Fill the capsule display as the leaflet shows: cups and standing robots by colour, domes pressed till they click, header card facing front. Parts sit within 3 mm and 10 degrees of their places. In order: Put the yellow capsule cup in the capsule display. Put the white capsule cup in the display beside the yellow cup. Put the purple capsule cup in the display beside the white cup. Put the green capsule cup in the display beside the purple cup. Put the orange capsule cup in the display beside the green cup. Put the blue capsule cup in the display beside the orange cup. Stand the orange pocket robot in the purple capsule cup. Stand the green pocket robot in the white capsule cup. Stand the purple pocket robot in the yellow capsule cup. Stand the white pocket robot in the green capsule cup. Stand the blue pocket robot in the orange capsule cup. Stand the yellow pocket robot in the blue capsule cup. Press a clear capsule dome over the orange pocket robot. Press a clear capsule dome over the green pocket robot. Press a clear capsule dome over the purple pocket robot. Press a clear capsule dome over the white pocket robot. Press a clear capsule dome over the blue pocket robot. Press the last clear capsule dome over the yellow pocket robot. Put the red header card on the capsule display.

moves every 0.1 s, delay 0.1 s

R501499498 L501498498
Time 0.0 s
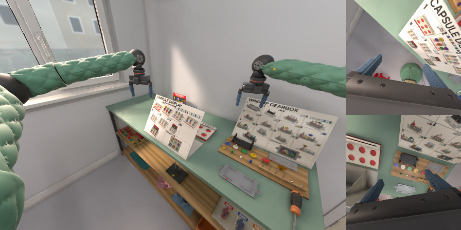C529 R607570404500600500597500476110e666530292 L451564427500600500597500477110e355528345 E514529

E504510
E513535
L500498499 E523564
R500498499 E530582
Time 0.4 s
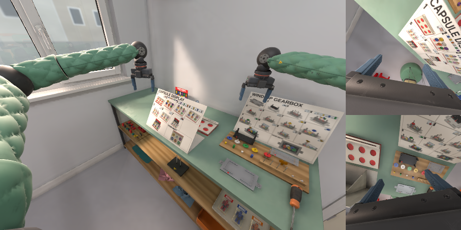C533 R612569401500600500597500474110e668529288 L456563429500600500597500474110e359526349 E515533

E529580
E520555
hold
hold
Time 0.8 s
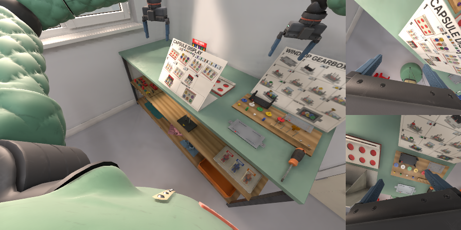C551 R630562392500600500593500463110e674523273 L479556437500600500593500463110e373520368 E522551

hold
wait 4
R500497499 L501497498
R500494499e497498507 L501493498e507496505
R500489498e497493507 L500488499e507491505
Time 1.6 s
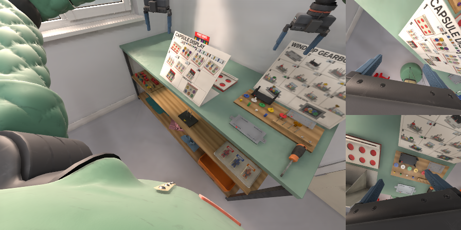C552 R631562392500600500593500463110e674522273 L480556437500600500593500463110e374519369 E522552

R501484498e497488507 L500484499e507487505
R501482498e497486507 L500481498e507484505
R500478499e497482507 L501477498e508480505
R500474498e496480507 L501474498e508478505
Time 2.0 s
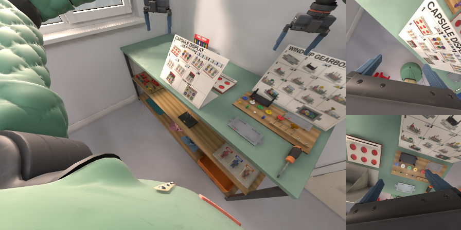C552 R631562391500600500593500463110e674521273 L480556437500600500593500463110e374518369 E522552

R500472498e496480508 L500472499e508479505
R501474499e496481508 L500474499e508480505
R500477499e496482508 L501476498e508480505
R500479499e497483508 L501478498e508482505
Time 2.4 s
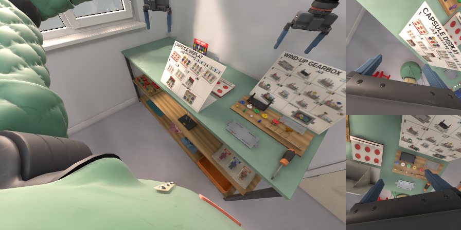C552 R631560391500600500593500463110e674521273 L480555437500600500593500463110e374518369 E522552

R500478498e497482507 L500477499e507481505
R501477498e497481507 L500477499e507480505
R501476498e497481508 L500476498e508479505
R500475499e496480508 L501475498e508478505
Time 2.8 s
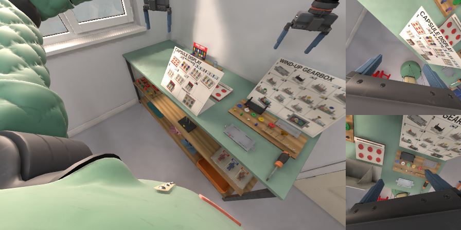C552 R631561391500600500593500463110e674522272 L479555437500600500593500463110e374519368 E522552

R500478498e496482508 L501477498e508480505
R500479498e497484508 L501479498e508482505
R501477499e497482508 L500477498e508481505
R500478499e496482508 L500477498e508480505
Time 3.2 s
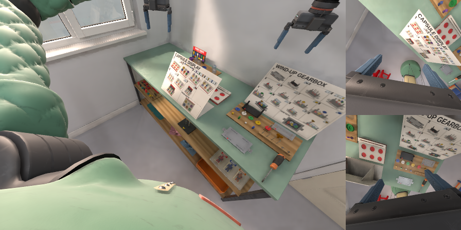C552 R631560391500600500593500463110e674522272 L480554437500600500593500463110e374519368 E522552

R500479498e496483508 L500478499e508481505
R500481498e497485508 L501481498e508483506
R501479498e497483508 L501479498e508481506
R501476498e496480508 L501475498e508479505
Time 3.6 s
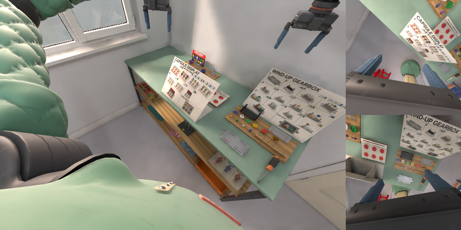C552 R631560391500600500593500463110e674522272 L479555437500600500593500463110e373519368 E522552

R500476498e496481508 L500475499e509479505
R500479498e496484509 L500479498e508482506
R500480499e496484509 L500480498e508482506
R501478499e496482509 L501477498e509480506
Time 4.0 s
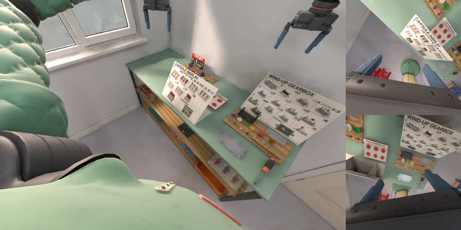C552 R631560391500600500593500463110e674521272 L479555436500600500593500463110e373518368 E522552

R501478498e496482508 L501477499e509480506
R500478498e496482508 L501477498e509481506
R500478498e496483509 L500478498e508481505
R500478498e496483509 L500478498e508481505
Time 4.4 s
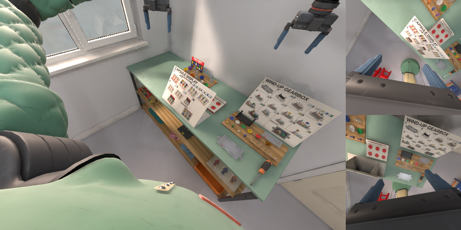C552 R631561391500600500593500463110e674522272 L479555436500600500593500463110e373519368 E522552

R501478498e496483509 L500477498e509481506
R501479498e496483509 L501478498e509481506
R501480498e496483509 L501480498e509481506
R500485498e497485509 L501485498e508483506
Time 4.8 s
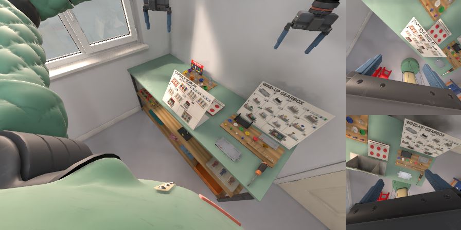C552 R631560391500600500593500463110e674522272 L479554436500600500593500463110e373519368 E522552

R500489498e496490509 L500489498e508488506
R500493499 L500493499
L500496499
hold
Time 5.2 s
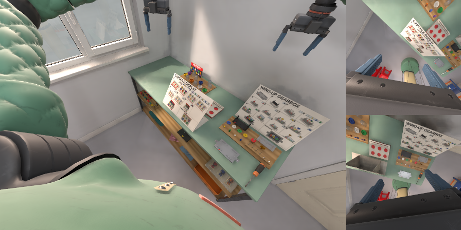C552 R631562391500600500593500463110e674522272 L479557436500600500593500463110e373520368 E522552

R501498498 L501497498
hold
hold
B500501499
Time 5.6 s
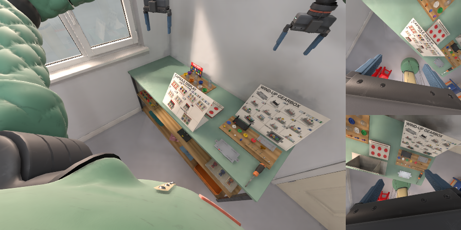C552 R631562391500600500593500463110e674522271 L479556436500600500593500463110e373519368 E522552

B502505497
B505510493
B507515488
B509521484
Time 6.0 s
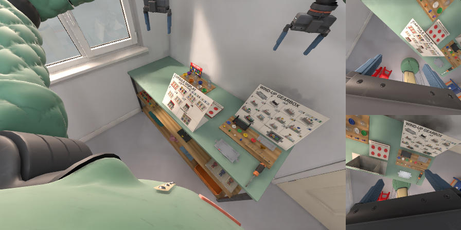C552 R631562391500600500593500463110e673522273 L479556437500600500593500463110e373519369 E522552

B512527480
B515532476
B517537473
B519540470
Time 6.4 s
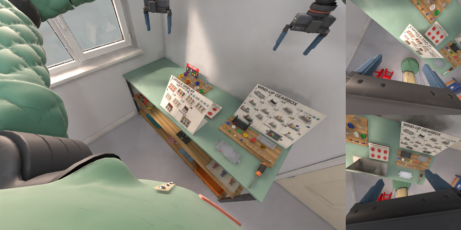C552 R631562391500600500593500463110e673522273 L479556437500600500593500463110e373519369 E522552

B521544466
B523548464
B524550463
B526553460
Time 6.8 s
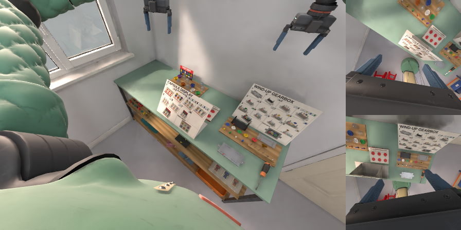C552 R631562391500600500593500463110e672522272 L479556437500600500593500463110e373519373 E522552

B527555458
B527556457
B528558456
B528559456
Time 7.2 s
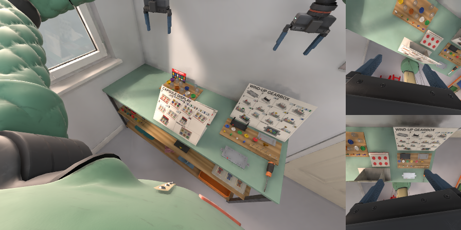C552 R631562391500600500593500463110e674522272 L479556437500600500593500463110e373519368 E522552

B528558457
B528556457
B527556457
B525553460
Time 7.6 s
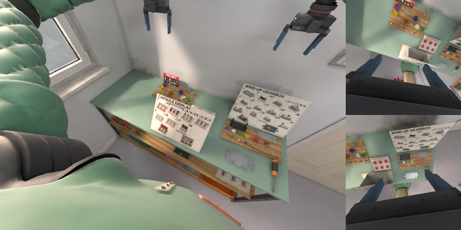C552 R631562391500600500593500463110e675522272 L480556436500600500593500463110e374519368 E522552

B524550462
B523547464
B522546466
B519541469
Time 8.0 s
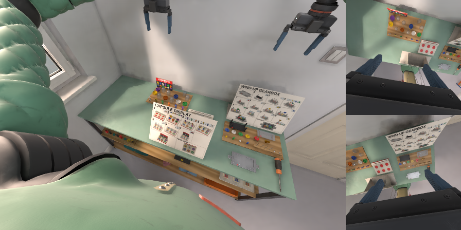C552 R631562391500600500593500463110e675522271 L480556436500600500593500463110e374519367 E522552

B517536472
B515532476
B513527480
B510521484
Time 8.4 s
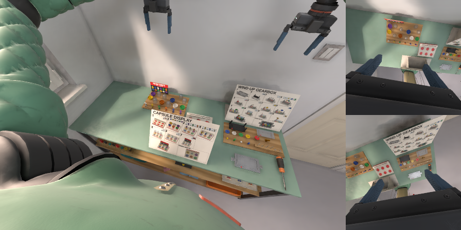C552 R631562390500600500593500463110e675522271 L480556436500600500593500463110e374519367 E522552

B507516488
B504510492
hold
hold
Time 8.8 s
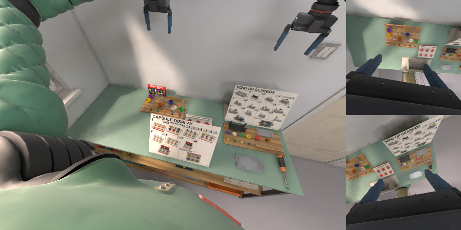C552 R631562390500600500593500463110e675522270 L480556436500600500593500463110e374519367 E522552

hold
hold
hold
hold
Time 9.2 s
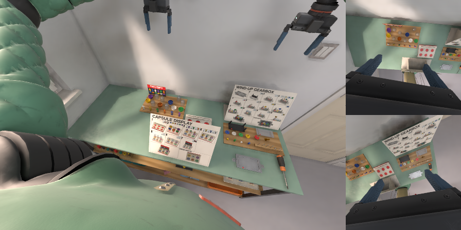C552 R631562391500600500593500463110e674522272 L479556436500600500593500463110e373519368 E522552

hold
hold
hold
hold
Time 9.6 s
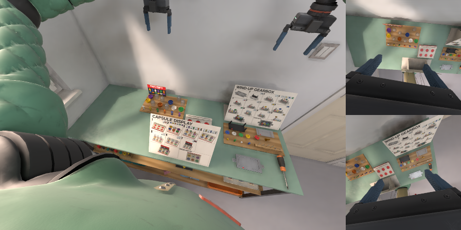C552 R631562391500600500593500463110e674522271 L479556436500600500593500463110e373519367 E522552

L500503498500500500460
L498509499500500500460
L494518501500499500460
L491527502500499500477
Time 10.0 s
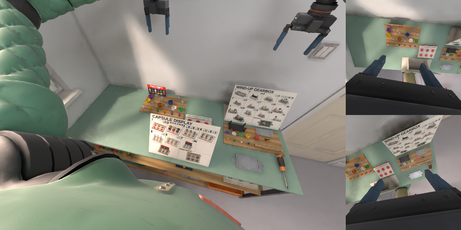C552 R631562391500600500593500463110e674522272 L479558436500600500593500463080e372520368 E522552

L487538503500499500500e498515502
L485545503500498500500
L484549504501498500500
L484552504501498500500
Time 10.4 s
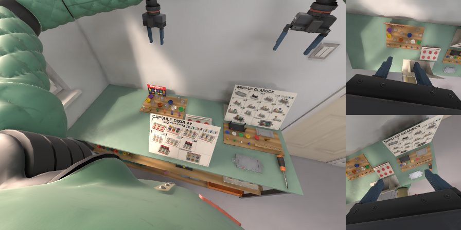C552 R631562391500600500593500463110e674522271 L474574438500600499594500465057e368526366 E522552

L484553504500498500500e500520503
L484553504500498500500e501517503
L484551505
L484551504500498500500
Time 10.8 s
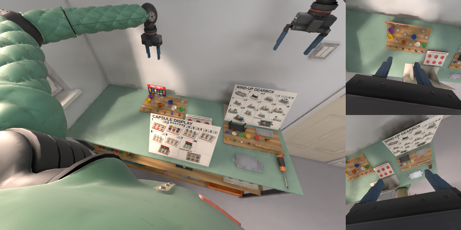C552 R631562391500600500593500463110e674522271 L466600441500600500595500468057e363537364 E522552

L484551504
L484551504501498500500e504517504
L484552504501498500500e507517506
L484551504501498500500e507519506
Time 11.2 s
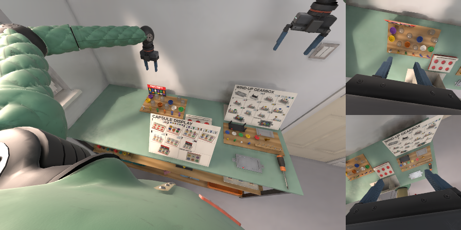C552 R631562391500600500593500463110e674522271 L460620443500600500595500470057e362543364 E522552

L484553504500498500500e508520506
L485551505500498500500e510519507
L484552505501498500500e510522507
L484551504501498500500e511522507
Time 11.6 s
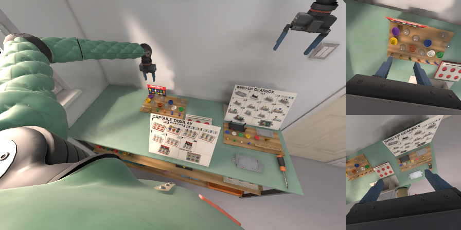C552 R631562391500600500593500463110e674522272 L453644446500600499596500473057e362550364 E522552

L483553504500498500500e512523507
L484550505501498500500e515521509
L484551504501498500500e516523509
L486547504e517523509
